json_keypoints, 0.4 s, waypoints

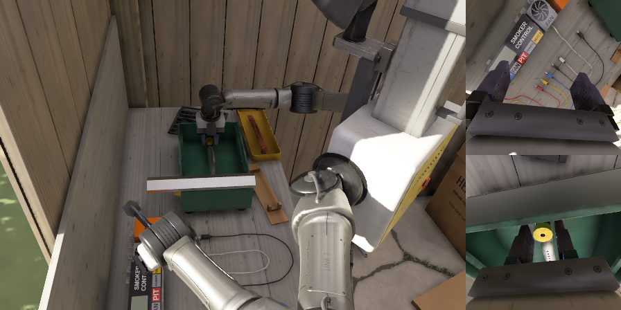R 583 -6 81, 1 0 -100, -64 -77 -1, 34. L 239 482 249, 40 -23 -89, -20 -97 16, 94. Base. Camera -161 768 965, 47 -58 -66, -74 -67 6
{"right": {"points": [582.0, -6.1, 200.6, 600.7, 14.6, 80.8, 566.0, -27.4, 80.5]}, "left": {"points": [190.9, 509.9, 355.4, 227.5, 427.3, 258.0, 250.3, 537.5, 239.9]}, "base": [0.0, 0.0, 0.000]}

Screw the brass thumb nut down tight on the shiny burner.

{"right": {"points": [582.2, -6.7, 200.5, 585.4, 20.9, 80.7, 581.4, -33.4, 80.4]}, "left": {"points": [191.0, 509.9, 355.5, 227.6, 427.3, 258.1, 250.4, 537.6, 239.9]}}
